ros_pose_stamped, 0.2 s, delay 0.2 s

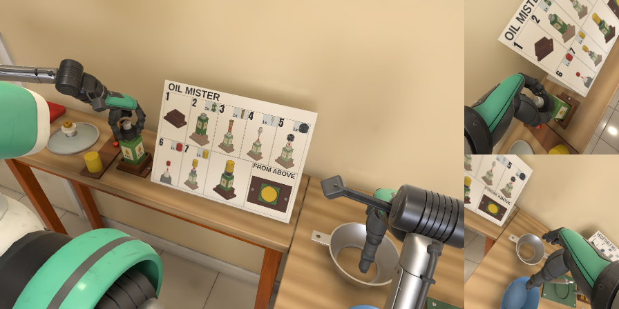R 352 -510 246, 0 0 -100, 100 0 0, 96, tips 15 -12 123, 21 106 124, 4 106 125, -13 107 122, -28 104 102. L 493 134 143, 0 3 -100, -91 42 1, 37, tips 15 -17 124, 24 -68 125, 6 -69 125, -10 -41 57, -22 -41 52. Base. Camera -27 -414 705, 67 30 -68, 43 -90 3
right_pose: {position: {x: 0.3522, y: -0.5097, z: 0.2458}, orientation: {x: -0.707, y: -0.707, z: 0.000, w: 0.000}}
right_gripper: {position: 0.0960}
right_thumb: {thumb_x: 0.0149, thumb_y: -0.0120, thumb_z: 0.1231}
right_index: {index_x: 0.0211, index_y: 0.1056, index_z: 0.1242}
right_middle: {middle_x: 0.0039, middle_y: 0.1063, middle_z: 0.1253}
right_ring: {ring_x: -0.0126, ring_y: 0.1067, ring_z: 0.1216}
right_little: {little_x: -0.0282, little_y: 0.1043, little_z: 0.1022}
left_pose: {position: {x: 0.4927, y: 0.1344, z: 0.1429}, orientation: {x: -0.540, y: 0.842, z: 0.012, w: 0.006}}
left_gripper: {position: 0.0367}
left_thumb: {thumb_x: 0.0150, thumb_y: -0.0167, thumb_z: 0.1244}
left_index: {index_x: 0.0243, index_y: -0.0682, index_z: 0.1253}
left_middle: {middle_x: 0.0063, middle_y: -0.0687, middle_z: 0.1255}
left_ring: {ring_x: -0.0097, ring_y: -0.0411, ring_z: 0.0569}
left_little: {little_x: -0.0215, little_y: -0.0412, little_z: 0.0517}
base: {forward: 0.0000, left: 0.0000, turn_left: 0.000}

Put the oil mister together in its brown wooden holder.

right_pose: {position: {x: 0.3525, y: -0.5102, z: 0.2455}, orientation: {x: -0.707, y: -0.707, z: 0.000, w: 0.000}}
left_pose: {position: {x: 0.4899, y: 0.1331, z: 0.1406}, orientation: {x: -0.149, y: 0.989, z: 0.007, w: 0.005}}
left_gripper: {position: 0.0219}
left_thumb: {thumb_x: 0.0160, thumb_y: -0.0379, thumb_z: 0.1204}
left_index: {index_x: 0.0229, index_y: -0.0585, index_z: 0.1231}
left_middle: {middle_x: 0.0060, middle_y: -0.0583, middle_z: 0.1222}
left_ring: {ring_x: -0.0105, ring_y: -0.0428, ring_z: 0.0560}
left_little: {little_x: -0.0215, little_y: -0.0420, little_z: 0.0510}
base: {forward: 0.0000, left: -0.0001, turn_left: 0.000}
